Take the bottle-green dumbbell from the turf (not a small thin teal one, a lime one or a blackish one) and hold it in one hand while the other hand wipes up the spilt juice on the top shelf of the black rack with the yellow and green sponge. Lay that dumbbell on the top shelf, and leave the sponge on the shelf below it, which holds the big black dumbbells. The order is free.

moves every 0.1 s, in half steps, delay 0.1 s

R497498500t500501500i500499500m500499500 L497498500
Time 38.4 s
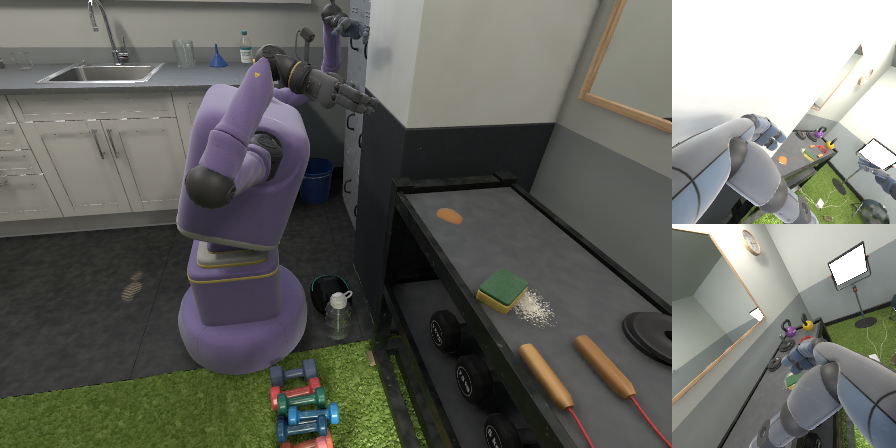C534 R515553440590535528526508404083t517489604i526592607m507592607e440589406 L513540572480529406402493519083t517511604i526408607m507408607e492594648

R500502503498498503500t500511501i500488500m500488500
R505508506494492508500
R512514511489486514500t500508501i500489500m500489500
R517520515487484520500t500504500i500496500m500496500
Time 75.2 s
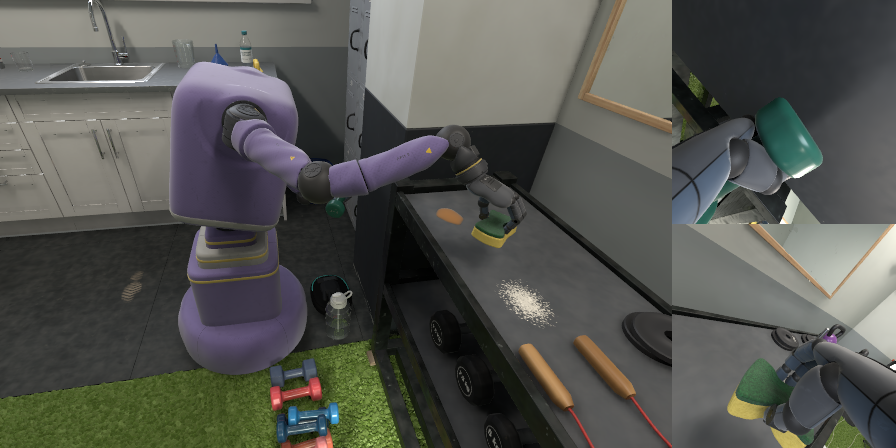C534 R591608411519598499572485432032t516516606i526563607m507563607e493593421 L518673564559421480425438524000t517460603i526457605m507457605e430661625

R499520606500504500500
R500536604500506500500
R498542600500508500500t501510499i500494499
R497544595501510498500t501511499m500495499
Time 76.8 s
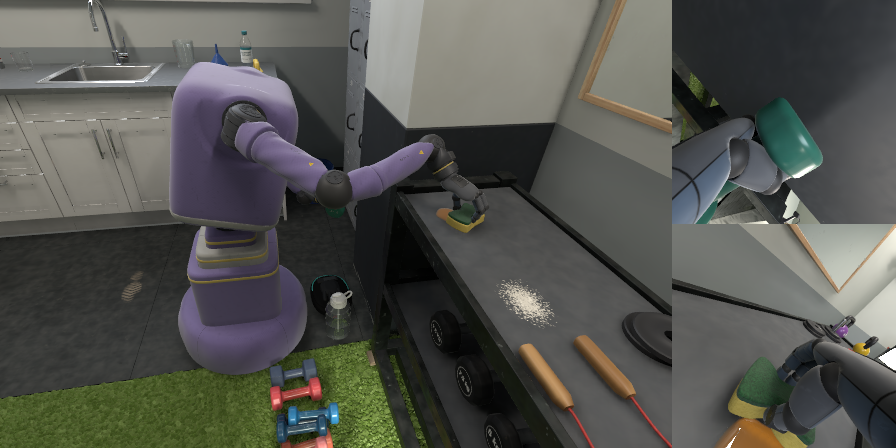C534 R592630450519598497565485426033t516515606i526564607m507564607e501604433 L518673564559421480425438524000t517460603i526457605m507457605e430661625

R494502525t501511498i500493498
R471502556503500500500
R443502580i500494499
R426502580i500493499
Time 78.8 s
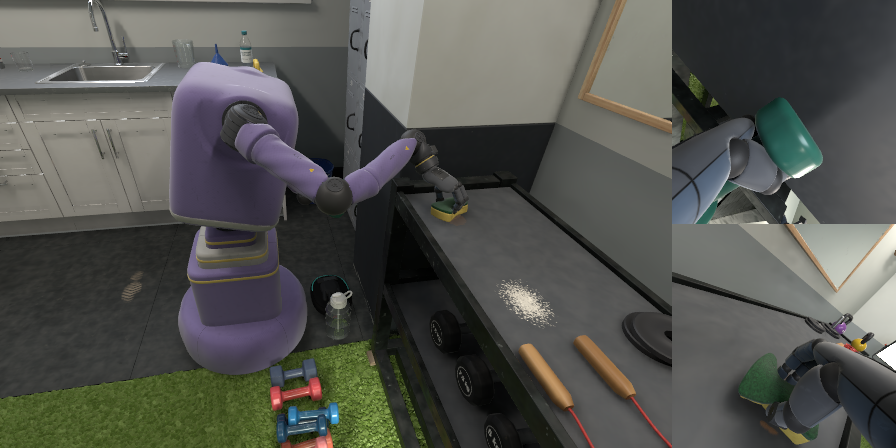C534 R581631464520598497565484425029t516520606i526565607m507565607e501609435 L518673564559421480425438524000t517460603i526457605m507457605e430661625

R460504493t500505499i500492498m500493499
R491504458t500504499i500493498
R521506431m500494499
R547504416t499506499i500494499
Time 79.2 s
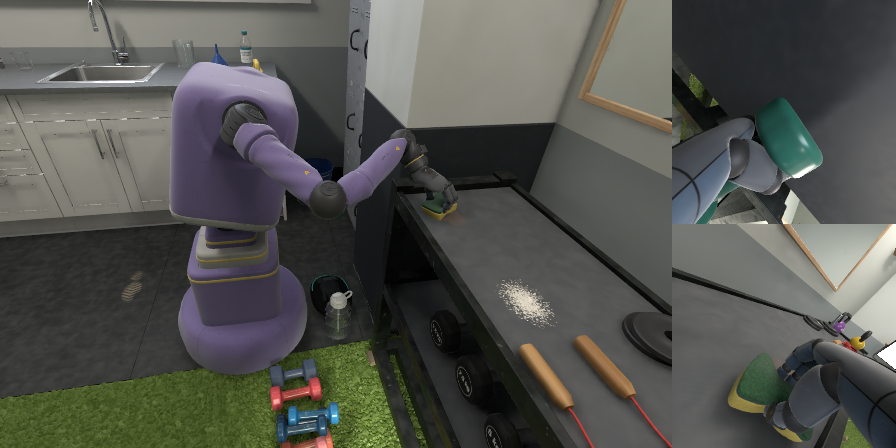C534 R577631462520598497565485426031t518517606i526563607m507563607e497610431 L518673564559421480425438524000t517460603i526457605m507457605e430661625

R566504414t499511499i500495499m500496499
R568504435t499517498i500493498m500495499 L504488498
R557502467t500523496i500490497m500494498
R534504505t502532493i500487495m500492498 L503490500
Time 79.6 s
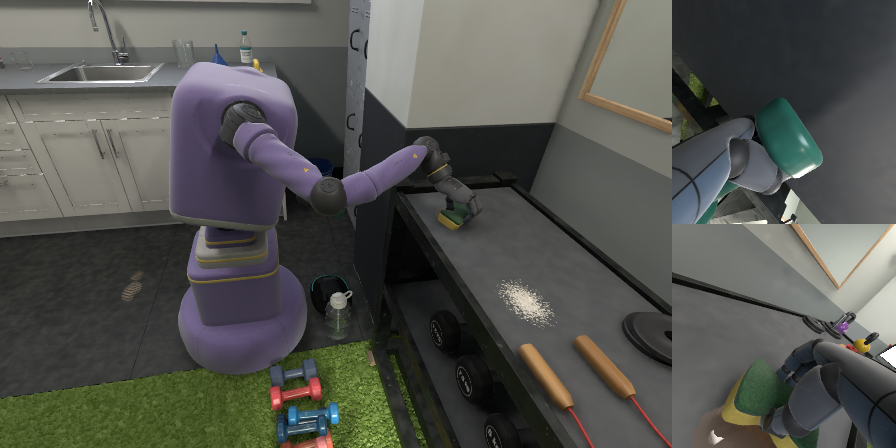C534 R589631449518598498565487426034t516510606i526560606m507560606e498608431 L518672564559421480425438524000t517460603i526457605m507457605e430661625

R504504538t504534492i500486495m500492498
R471504566t505526495i500490497m500495499
R444502586t504515497i500493498m500497499
R428502584t503508498i500494498m500497499 L500486500
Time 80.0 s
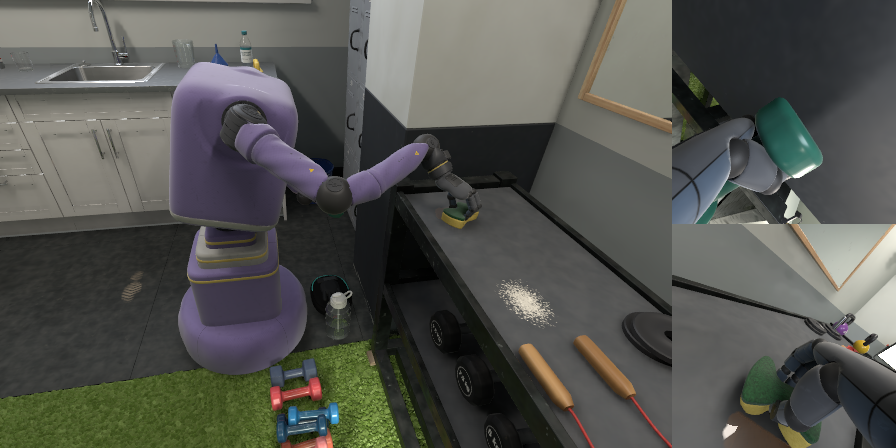C534 R588631456519598497565485425020t515524605i526560606m507560607e501609435 L518673564559421480425438524000t517460603i526457605m507457605e430661625

R422504565t502505499i500494498m500496499
R437504528t501503499i500493499m500495499
R460506493t500503499i500493499m500495499
R491506458t499503499i500493499
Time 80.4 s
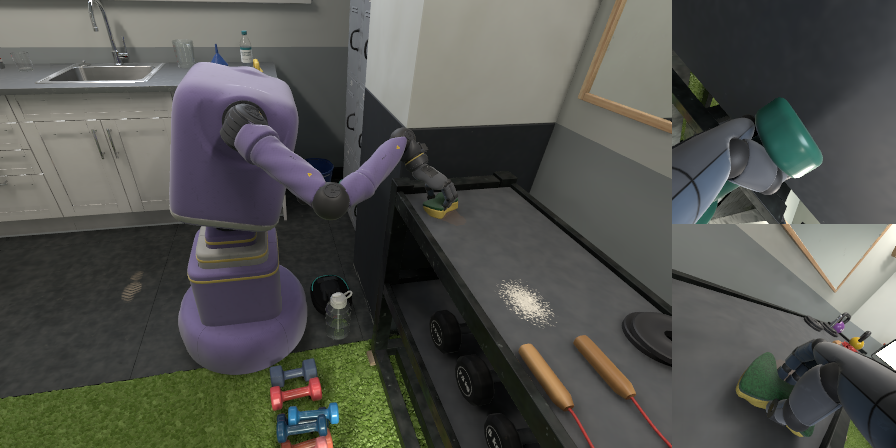C534 R576631466520598497565484426027t518522606i526564607m507564607e499613434 L518673564559421480425438524000t517460603i526457605m507457605e430661625

R521506431t499504499i500493499
R547504416t499505499i500494499m500495499
R566504414t499509499 L504488498
R569504437t499515498i500494498m500496499
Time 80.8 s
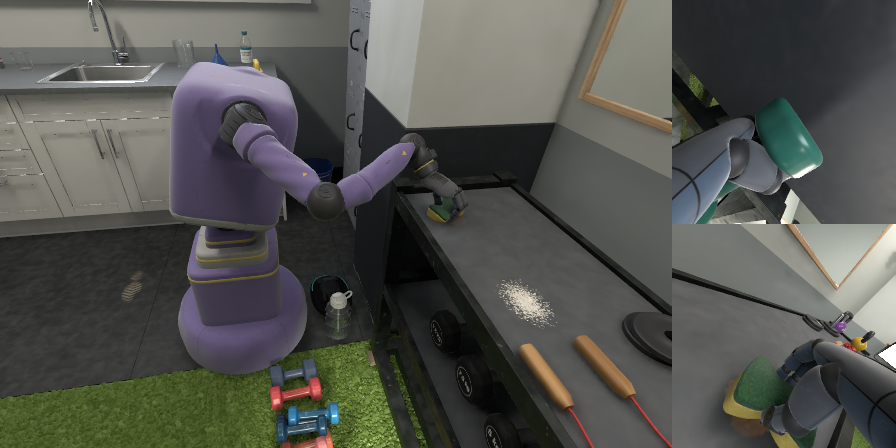C534 R583631453519598498565486426034t518512606i526561607m507561607e497611430 L517672564559421480425438524000t517460603i526457605m507457605e430661625

R557502463t499521497i500492498m500495499
R534504481t501528495i500488496m500493498
R513504490t503532493i500486495m500492498 L501488498
Rt504529494i500489496m500494498
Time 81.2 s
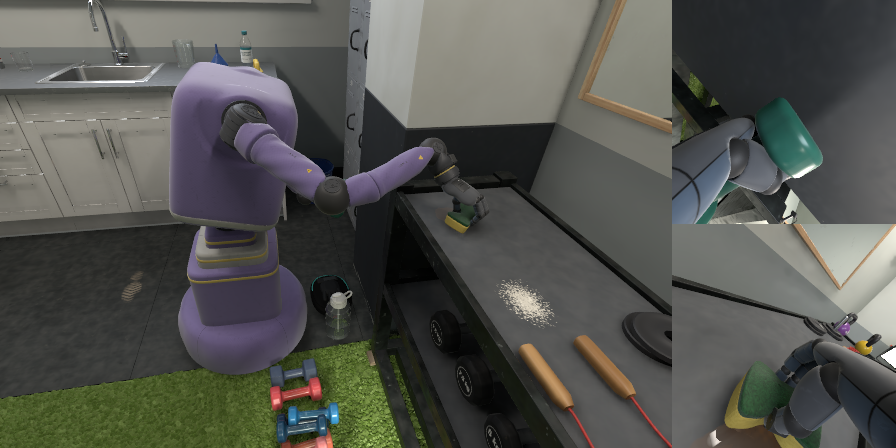C534 R592631447518598498565487426029t514513606i526558606m507558606e501609434 L518673564559421480425438524000t517460603i526457605m507457605e430661625

Rt504521496i500493498m500498500
Rt503515497i500496499m500499500
Rt503513498i500498499m500501500
R499490494t502511499i500499500
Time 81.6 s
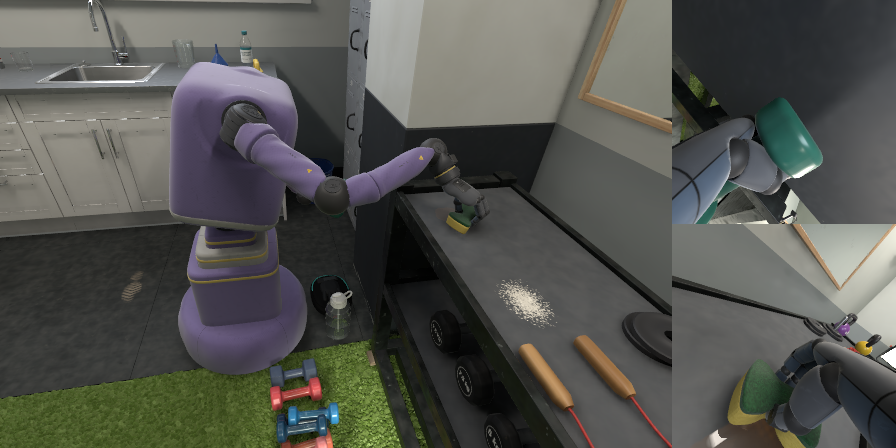C534 R592631447519598498565486426026t515517606i526558606m507558606e501609434 L518673564559421480425438524000t517460603i526457605m507457605e430661625

R498468496t502510499
R482452491498498499500t502509499i500498500m500499500
R453444486500492500500t501508499
R426448475500486500500
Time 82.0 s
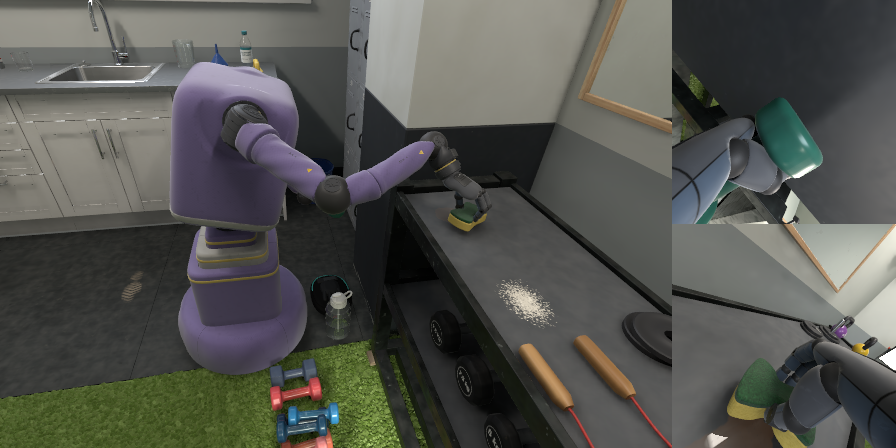C534 R590625446519598498566485427031t516516606i526562607m507562607e500608433 L518673564559421480425438524000t517460603i526457605m507457605e430661625

R410456471500482500500t500508499i500496499e433476426
R403468470502480501500e419468421
R397478471502480501500t500508499i500496499e408456422 L503488500
R395492477502480501500
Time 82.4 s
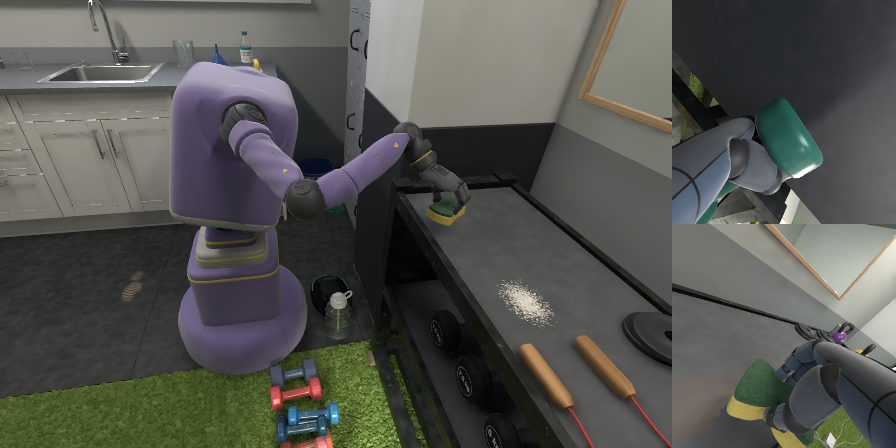C534 R571617440519598500576485436032t516515607i526563607m507563607e486602417 L518673564559421480425438524000t517460603i526457605m507457605e430661625

R399504482502478501500m500496499
R401522486502478501500i500496499
R404540492500478500500t501508499
R416558500502480501500
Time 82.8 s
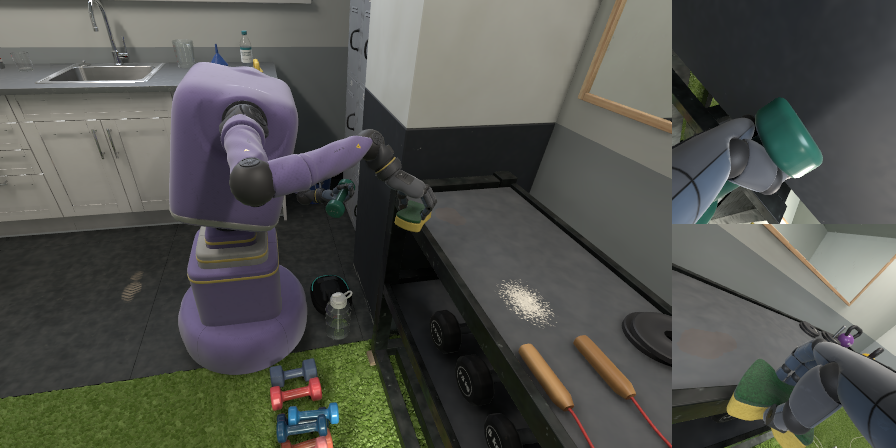C534 R550620436519598502585485449033t516515607i526563607m507563607e462585404 L518673564558421480425438524000t517460603i526457605m507457605e430661625

R426574505502482501500m500496499
R442584512502484501500t500508499
R454592516502484501500
R469596519499486502500
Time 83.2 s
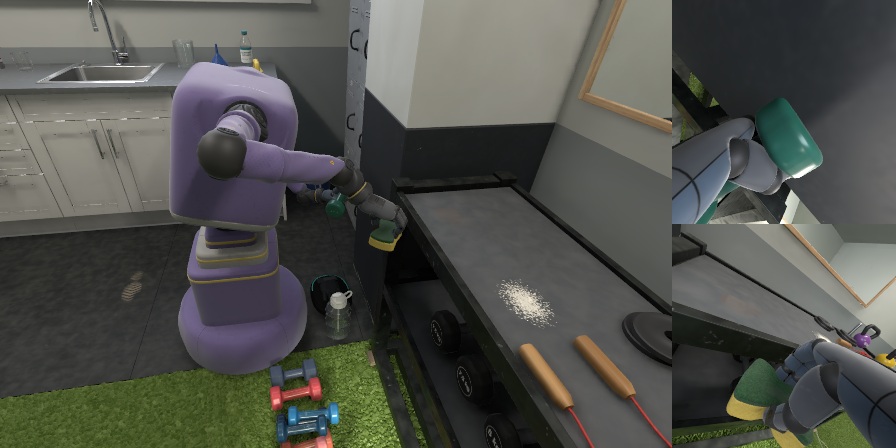C534 R537638438518598505591485461033t517515607i526563607m507563607e449571403 L518673564559421480425438524000t517460603i526457605m507457605e430661625

R479598522499490502500
R491598523500492500500
R501598526500492500500
R511596526500494500500
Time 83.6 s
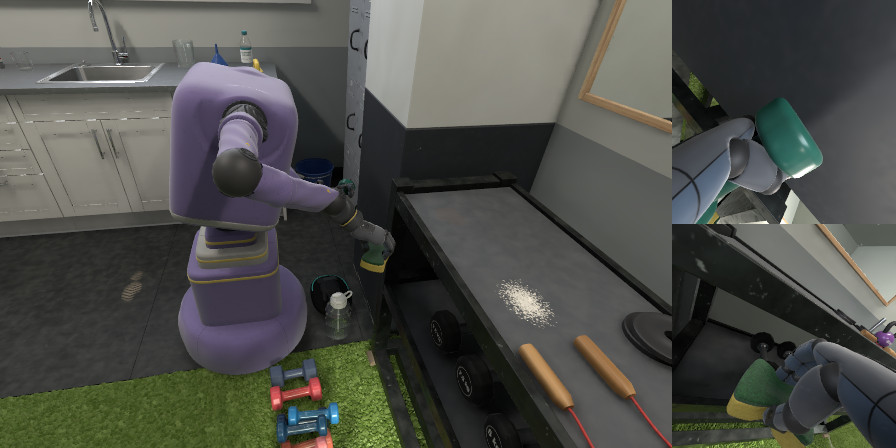C534 R534660443517598507594486468033t517515607i526563607m507563607e455580402 L518673564559421480425438524000t517460603i526457605m507457605e430661625

R518596526500496500500
R528592526498496499500
R538588526
R544586525500498500500
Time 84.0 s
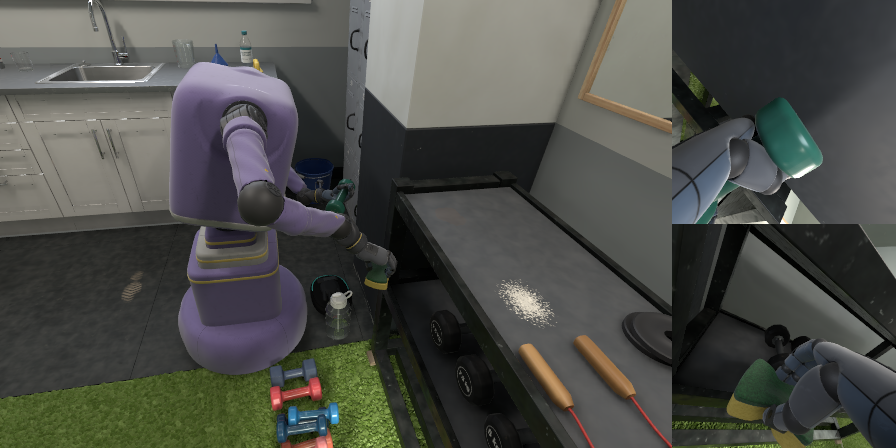C534 R540681448517598507595486471033t517515607i526563607m507563607e464598405 L518673564559421480425438524000t517460603i526457605m507457605e430661625

R551582525500498500500e545578543
R561576525
R567568524
R571564522498502499500
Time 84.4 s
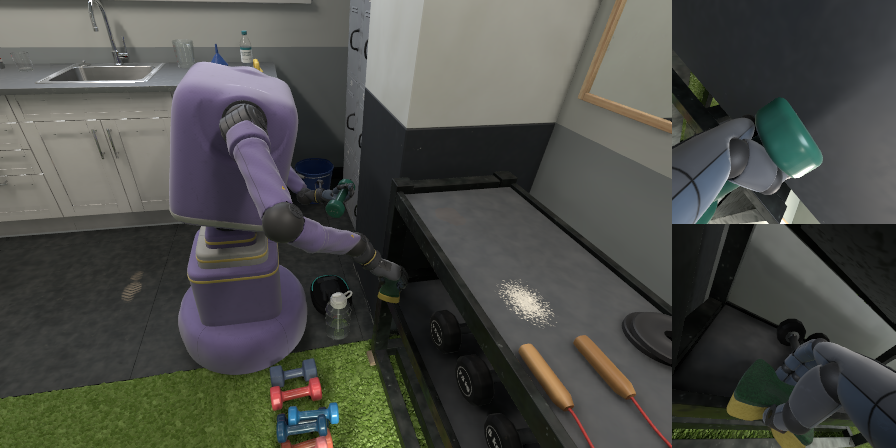C534 R552700453517598508595486472033t517515607i526563607m507563607e473616414 L518673564559421480425438524000t517460603i526457605m507457605e430661625

R579558521
R581550518498504499500
R581540515
R570534512
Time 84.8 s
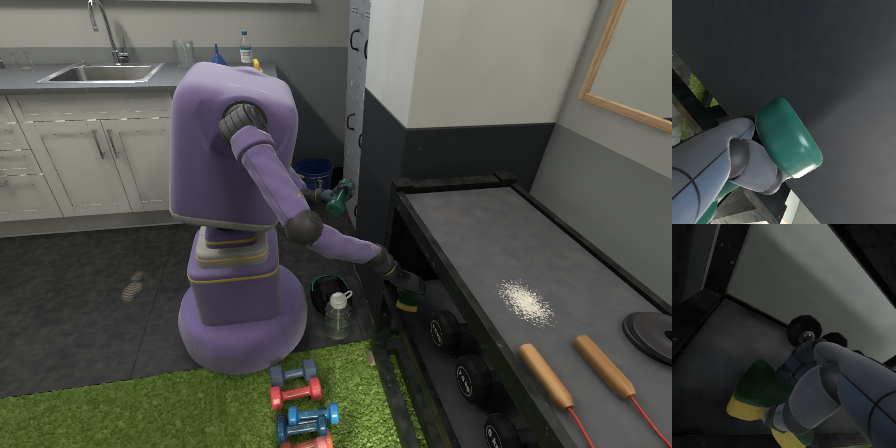C534 R569713457517598507594486469033t517515607i526563607m507563607e483629429 L518673564559421480425438524000t517460603i526457605m507457605e430661625

R553528509498502499500
R534526505
R525526503
R519524501
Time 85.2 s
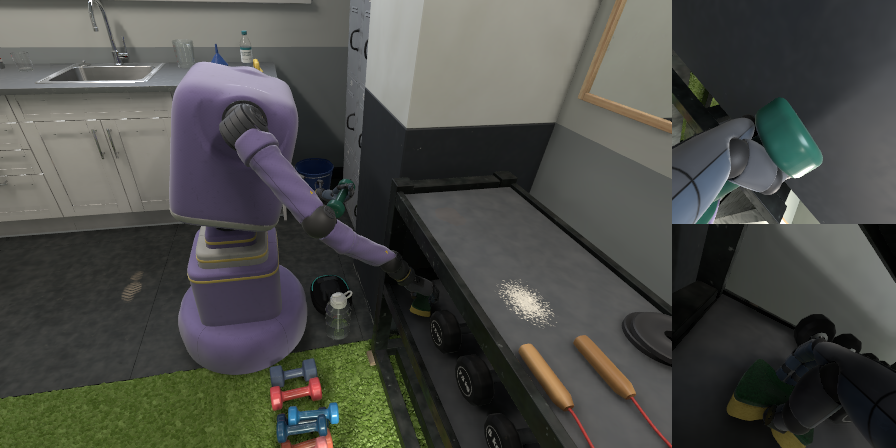C534 R580721458517598507594486469033t517515607i526563607m507563607e492635446 L518673564559421480425438524000t517460603i526457605m507457605e430661625

R515518503
R510512503
hold
R498498503t501511499i500495499
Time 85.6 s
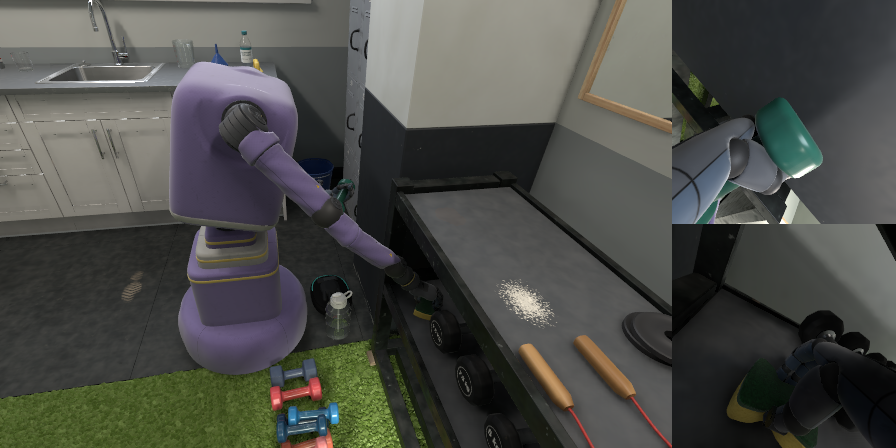C534 R583726459517598507594486468035t515513606i526563607m507563607e497638461 L518673564559421480425438524000t517460603i526457605m507457605e430661625

Rt502514498i500493498m500495499
Rt502516498
R494494501i500493498m500495499
hold
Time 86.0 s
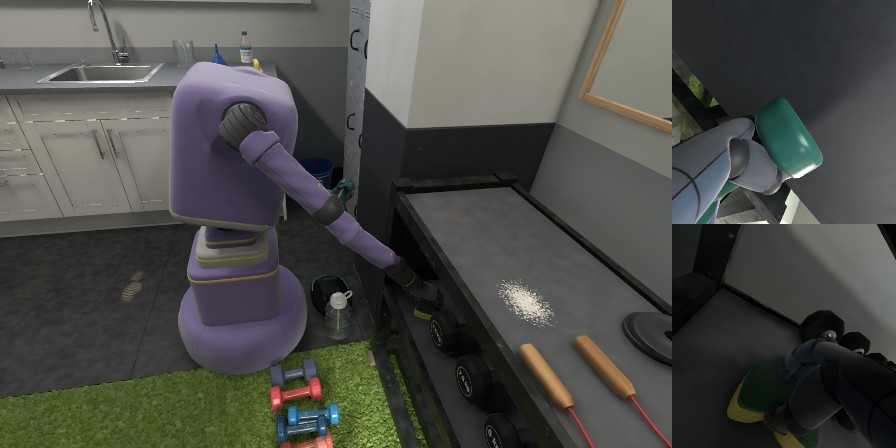C534 R584726459517598506594486468032t515514606i526562607m507562607e497638464 L518673564559421480425438524000t517460603i526457605m507457605e430661625

hold
hold
Rt502513498
Rt501506500i500499500m500501500
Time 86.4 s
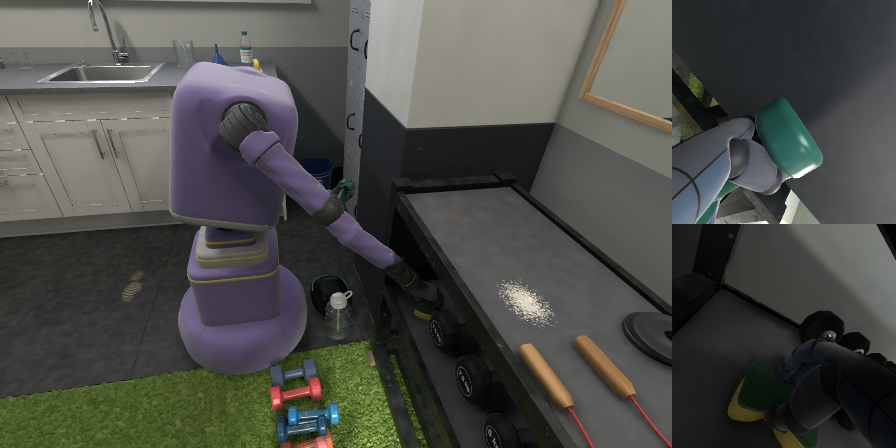C534 R584726458517598506594486468031t516515606i526561607m507561607e497638464 L518673564559421480425438524000t517460603i526457605m507457605e430661625

Rt501492501i500512501m500513501
Rt501482500i500522500m500522500
Rt501482499i500521499m500521499
Rt502485498i500517498m500517498
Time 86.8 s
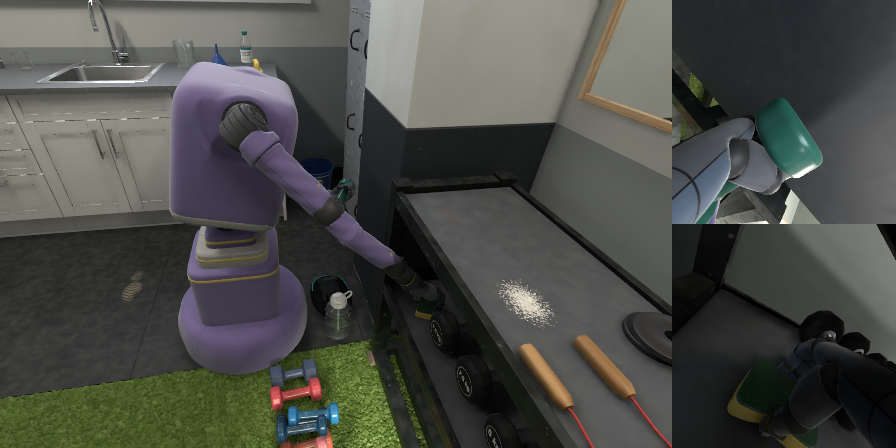C534 R584726459517598506594486468058t516503607i526576608m507576608e497638464 L518673564559421480425438524000t517460603i526457605m507457605e430661625

Rt501493498i500506499m500507499
Rt500499499i500501500m500501500
R494492501
Ri500498500m500498500
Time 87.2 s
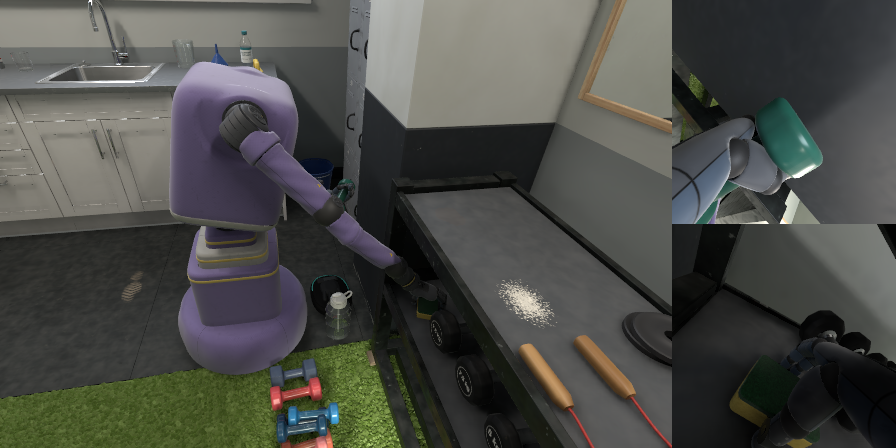C534 R584726459517598507594486468077t517494605i526586606m507586606e497638464 L518673564559421480425438524000t517460603i526457605m507457605e430661625

Rt500501500
hold
hold
hold
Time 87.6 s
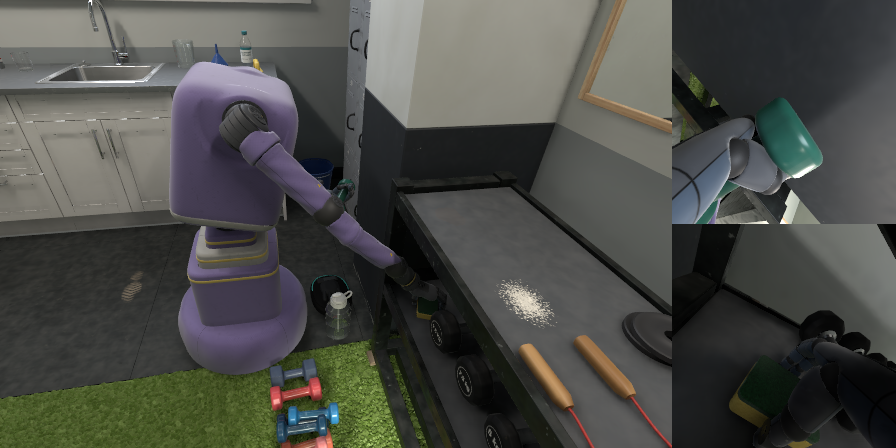C534 R584726459517598506594486468074t517496605i526585606m507585606e497638464 L518673564559421480425438524000t517460603i526457605m507457605e430661625

hold
hold
hold
hold
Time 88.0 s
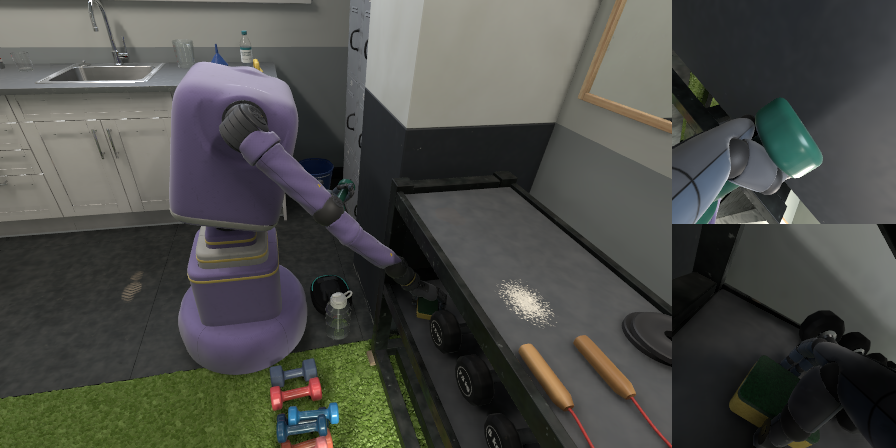C534 R584726459517598507594486468074t517496605i526585606m507585606e497638464 L518673564559421480425438524000t517460603i526457605m507457605e430661625

hold
hold
hold
hold
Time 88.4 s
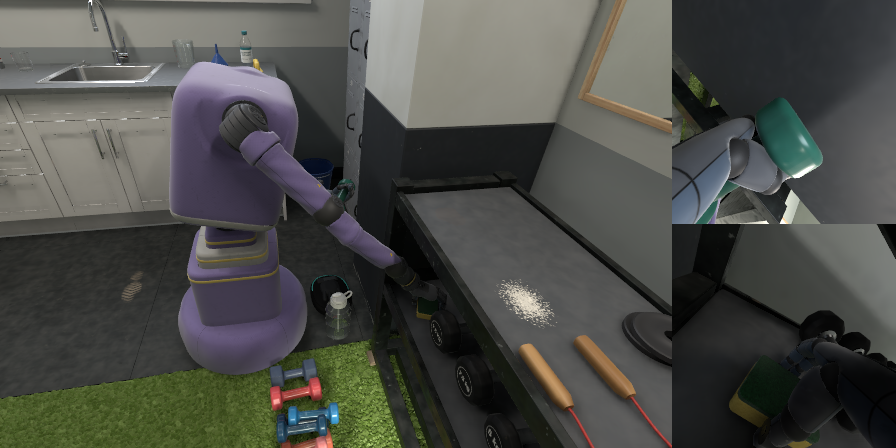C534 R584726459517598507594486468074t517496605i526585606m507585606e497638464 L518673564559421480425438524000t517460603i526457605m507457605e430661625

hold
hold
hold
hold
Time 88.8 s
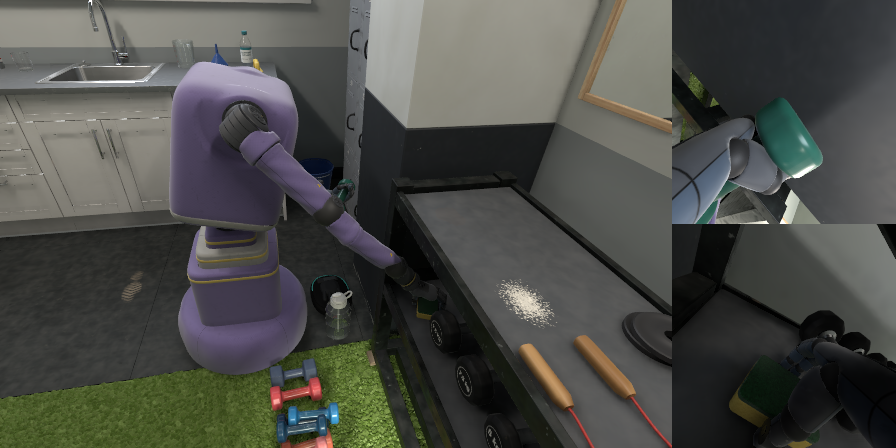C534 R584726459517598506594486468074t517496605i526585606m507585606e497638464 L518673564559421480425438524000t517460603i526457605m507457605e430661625

hold
hold
hold
R487486500
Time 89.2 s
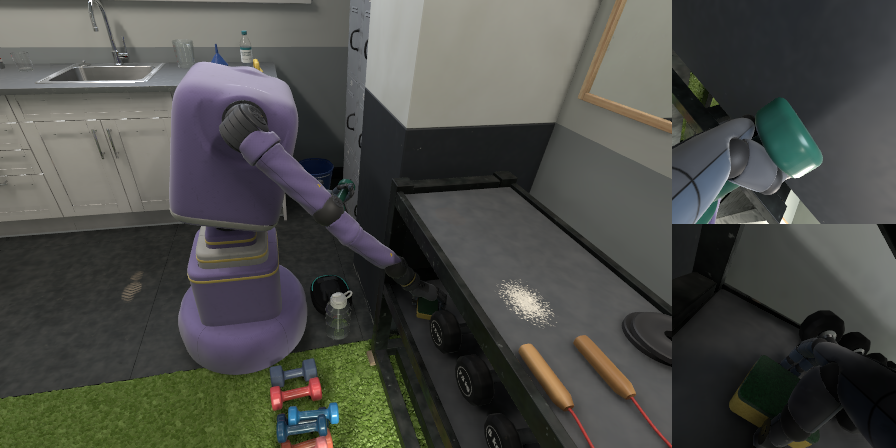C534 R584726459517598506594486468074t517496605i526585606m507585606e497638464 L518673564559421480425438524000t517460603i526457605m507457605e430661625

R483474500
R482466497
R480458500
R473446500503500500500
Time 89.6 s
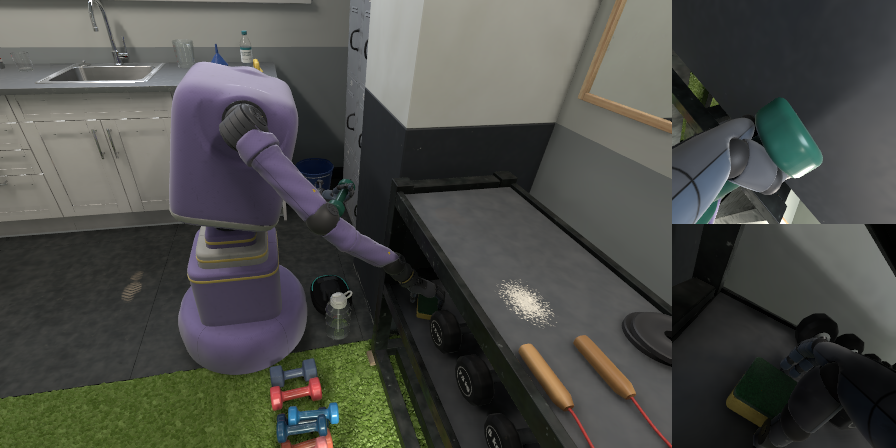C534 R582721458517598506594486468074t517496605i526585606m507585606e494637451 L518673564559421480425438524000t517460603i526457605m507457605e430661625

R458442499505498504500t500511500i500490500m500490500
R438448506513494510500t500513500i500487500m500487500e474454421
R417458511520488517500t500513500i500488500m500488500
R405464514523486522500t500506500i500496500m500498500
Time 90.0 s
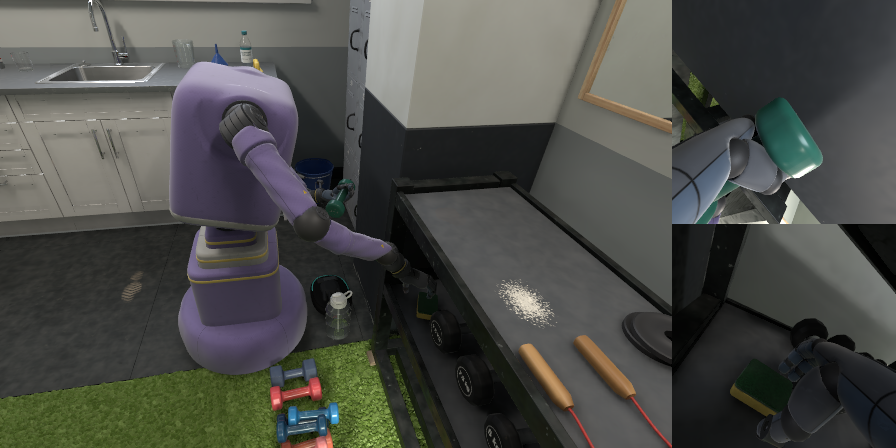C534 R571710459512598513595492470055t517505606i526575606m507575606e488629434 L518673564559421480425438524000t517460603i526457605m507457605e430661625

R403468518525486523500i500498500m500498500
R403464520525486523500t500509500i500494500m500497500
R406460523523484522500t500502500i500498500m500498500
R409454525523484522500t500508500i500494500m500497500
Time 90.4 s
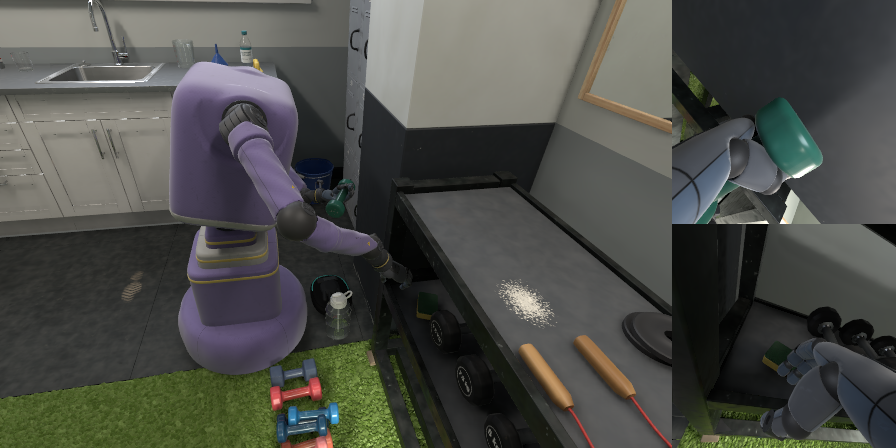C534 R551703463494595530597512481044t517512606i526571606m507571606e480618419 L518673564559421480425438524000t517460603i526457605m507457605e430661625

R413448530523486522500t500497500i500499500m500499500
R419442535522486521500i500499500m500499500
R426440543519488519500i500501500m500501500
R433436550515490516500t500498500
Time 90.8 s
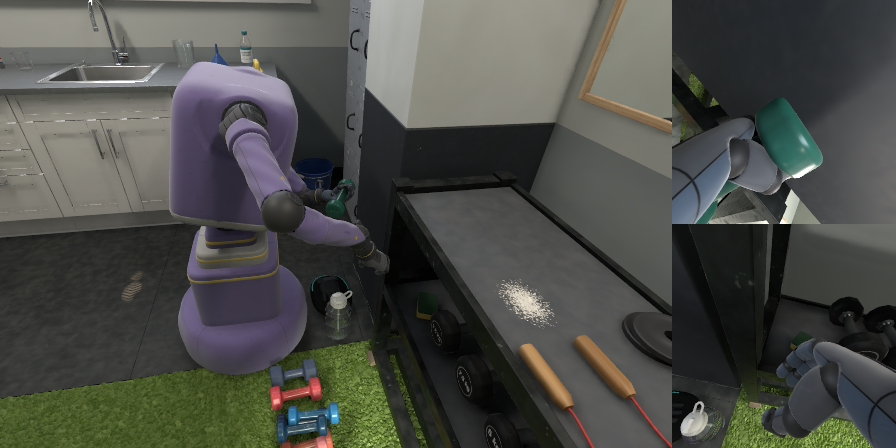C534 R532692470476587542596529495042t517512606i526569607m507569607e474607411 L518673564559421480425438524000t517460603i526457605m507457605e430661625

R442434559511490516500
R453432567506494512500
R461436576501496508500
R470442585498500503500e531508515
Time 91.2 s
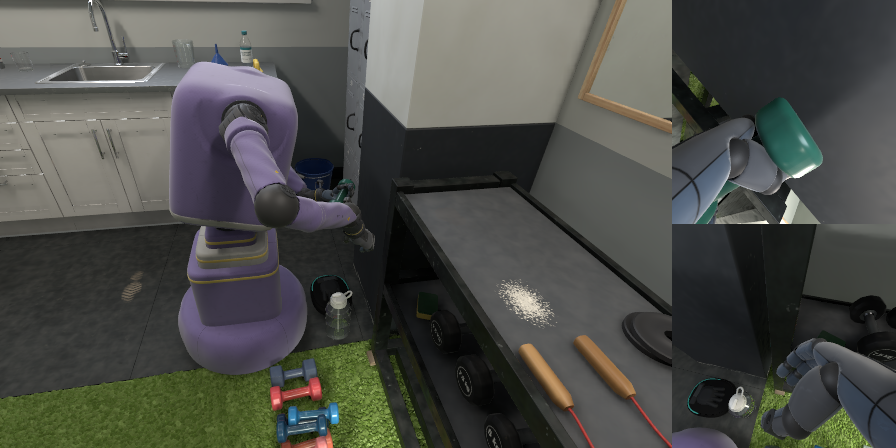C534 R520678483465582546592538502044t517511606i526570606m507570606e471602409 L518673564559421480425438524000t517460603i526457605m507457605e430661625

R477448592494502501500
R483456597491504498500
R485462601488506496500
R486468604485506494500
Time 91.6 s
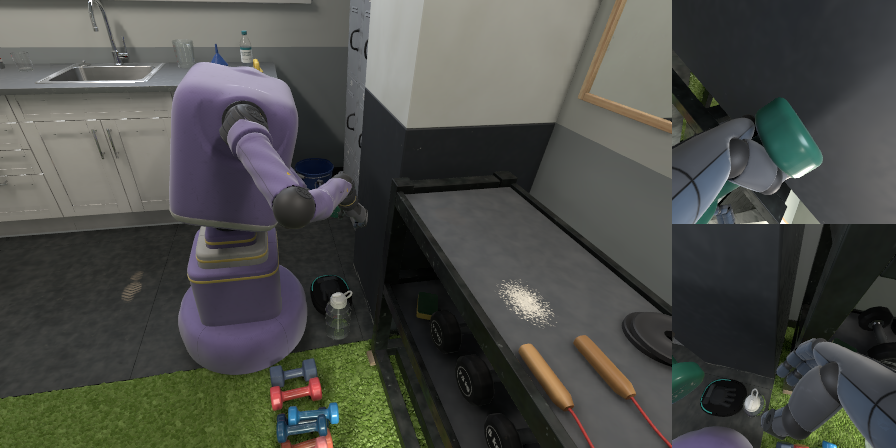C534 R516669503466584542592539498044t517511606i526570606m507570606e479606414 L518673564559421480425438524000t517460603i526457605m507457605e430661625

R487472605485508494500
R492478606483510493500e583544613
R492484606483510490500e578538630
R492488606483510490500e567532639
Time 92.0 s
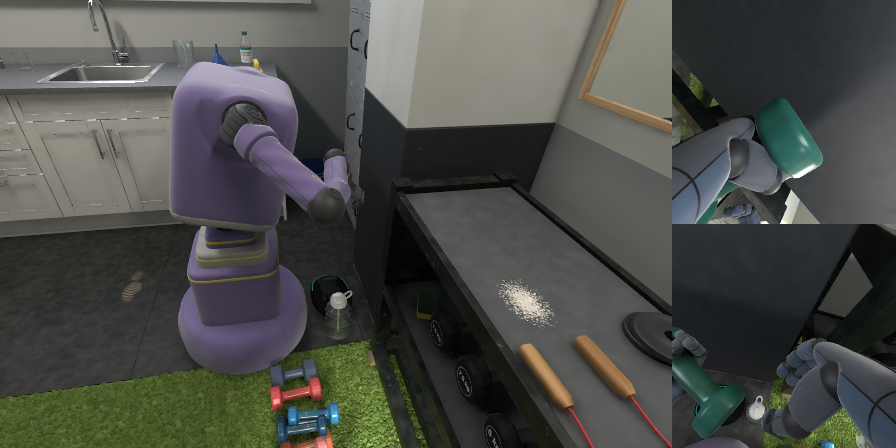C534 R514664525472590534594533488044t517511606i526570606m507570606e497617434 L518673564559421480425438524000t517460603i526457605m507457605e430661625

R490492602483510490500e553526641
R490494594483508490500e536516633
R491496580486508492500e520510614
R493496560489506494500
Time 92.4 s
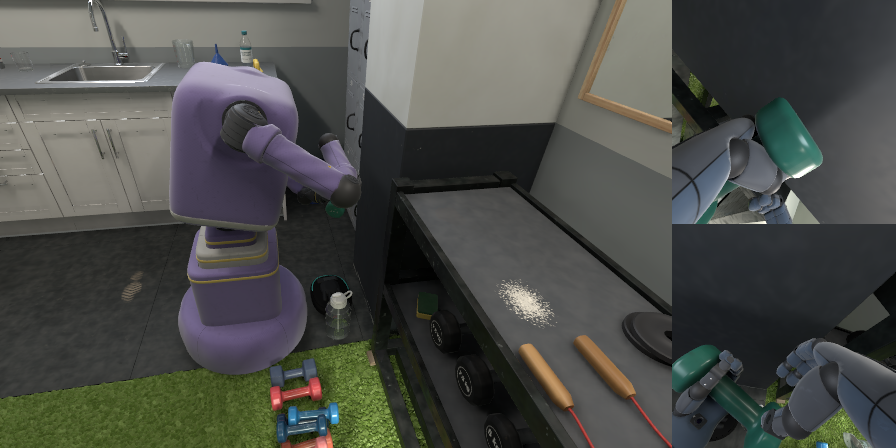C534 R513663546480595524594525478044t517511606i526570606m507570606e509622463 L518673564559421480425438524000t517460603i526457605m507457605e430661625

R495498536495504496500
R497498515
hold
hold
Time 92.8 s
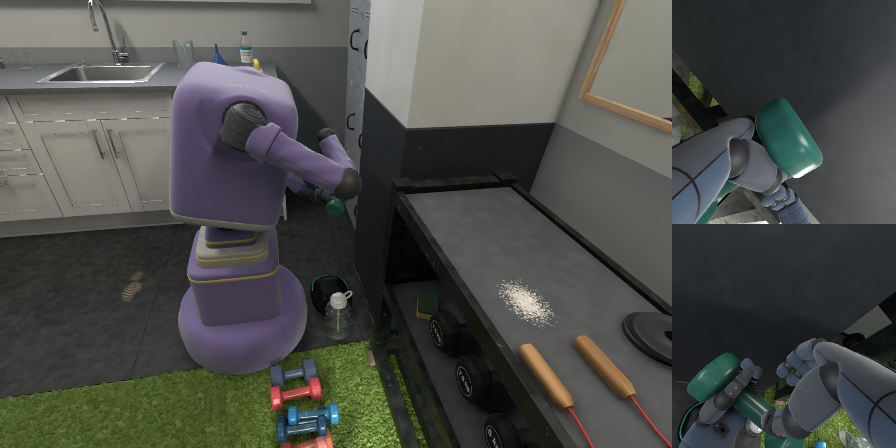C534 R513663553483596521594522474044t517511606i526570606m507570606e510623476 L518673564559421480425438524000t517460603i526457605m507457605e430661625

hold
hold
R500498497498500499500
hold
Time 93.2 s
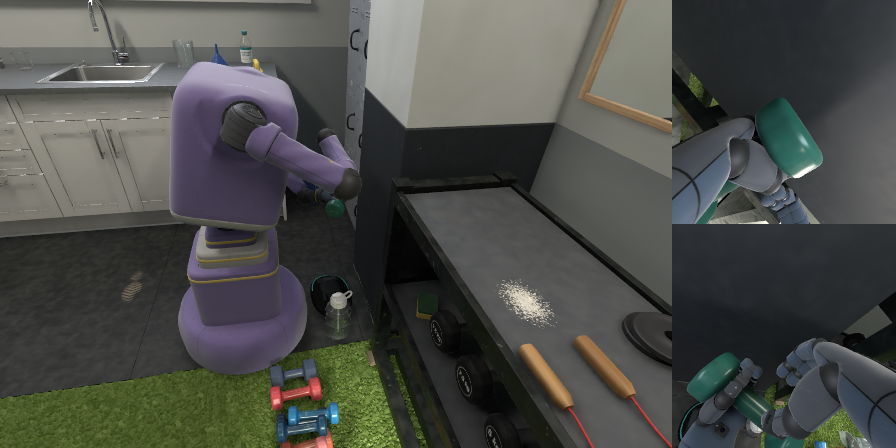C534 R513664553483596521594522474044t517511606i526570606m507570606e510623476 L518673564559421480425438524000t517460603i526457605m507457605e430661625

hold
R493518502503500500500
R490538507503502500500
R488546509
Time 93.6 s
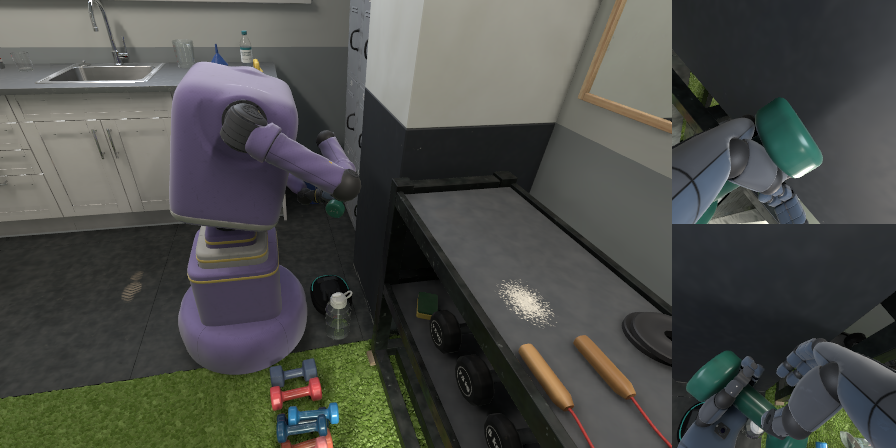C534 R512667553483596521594522474044t517511606i526570606m507570606e509624475 L518673564559421480425438524000t517460603i526457605m507457605e430661625

R490542510
R491536508503502500500e492514507
R490530507
R492526507
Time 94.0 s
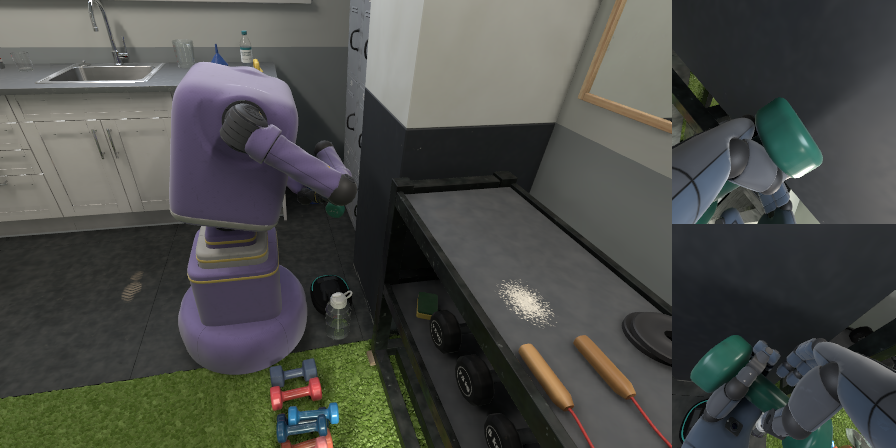C534 R511676555483596522594522473044t517511606i526570606m507570606e507629477 L518673564559421480425438524000t517460603i526457605m507457605e430661625

R492526507
R494524505
R492522504
hold
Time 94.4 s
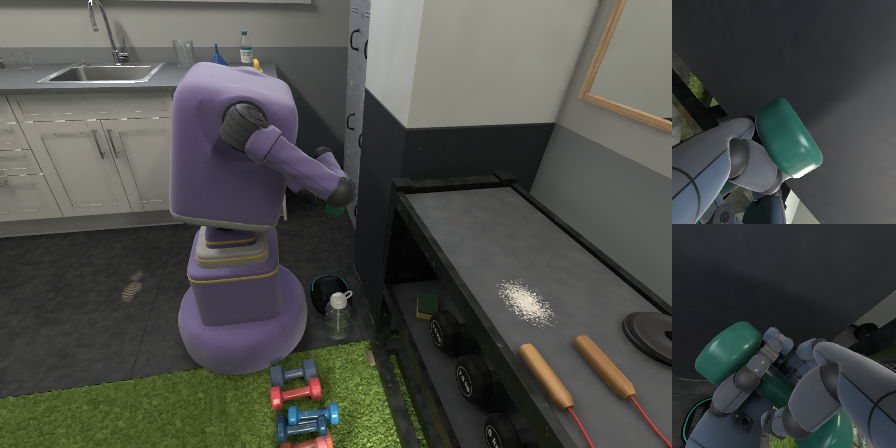C534 R510682557483596523593523473044t517511606i526570606m507570606e505631478 L518673564559421480425438524000t517460603i526457605m507457605e430661625

R497500500
hold
hold
Rt500505500i500495500m500495500
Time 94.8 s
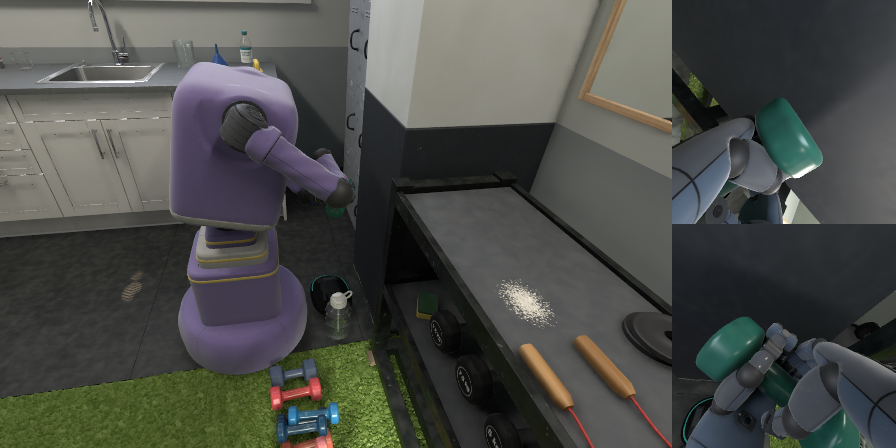C534 R509683557483596523593523473044t517511606i526570606m507570606e504632479 L518673564559421480425438524000t517460603i526457605m507457605e430661625

hold
R498498499t500505500i500495500m500495500
Rt500505500i500495500m500495500
Ri500495500m500495500
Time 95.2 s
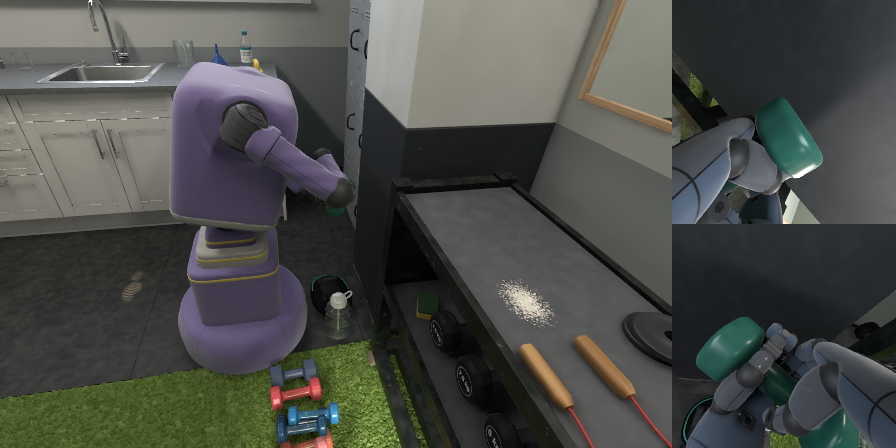C534 R509683557483596523593523473035t517514606i526565607m507565607e504632479 L518673564559421480425438524000t517460603i526457605m507457605e430661625

Rt500504500i500495500m500495500
Rt500505500i500498500m500495500
Rt500505500i500501500m500499500
Rt500505500i500501500
